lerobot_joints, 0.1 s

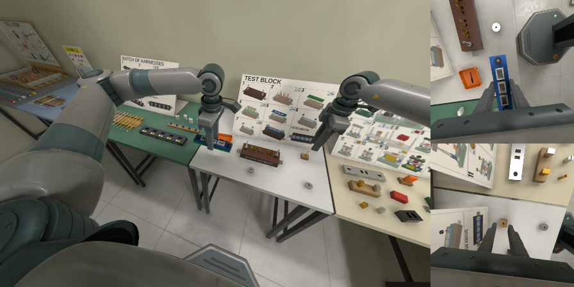R joints 95 37 -94 88 -86 88 -38, 674 -229 867, 0 0 -100, -100 1 0, 32. L joints 90 42 -83 120 93 -96 -12, 513 180 888, 0 0 -100, -100 1 0, 40. Torso joints 593. Camera 131 28 1319, 64 24 -73, 35 -94 0
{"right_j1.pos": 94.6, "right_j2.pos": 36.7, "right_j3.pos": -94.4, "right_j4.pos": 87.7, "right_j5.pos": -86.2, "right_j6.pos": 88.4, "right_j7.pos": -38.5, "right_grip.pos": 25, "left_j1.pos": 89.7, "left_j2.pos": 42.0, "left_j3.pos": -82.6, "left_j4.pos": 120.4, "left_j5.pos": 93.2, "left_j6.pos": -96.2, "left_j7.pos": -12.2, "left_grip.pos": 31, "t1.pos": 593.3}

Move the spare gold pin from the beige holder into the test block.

{"right_j1.pos": 94.1, "right_j2.pos": 36.8, "right_j3.pos": -94.6, "right_j4.pos": 88.0, "right_j5.pos": -86.6, "right_j6.pos": 87.9, "right_j7.pos": -38.3, "right_grip.pos": 16, "left_j1.pos": 89.7, "left_j2.pos": 41.9, "left_j3.pos": -82.6, "left_j4.pos": 120.4, "left_j5.pos": 93.3, "left_j6.pos": -96.2, "left_j7.pos": -12.2, "left_grip.pos": 22, "t1.pos": 593.3}
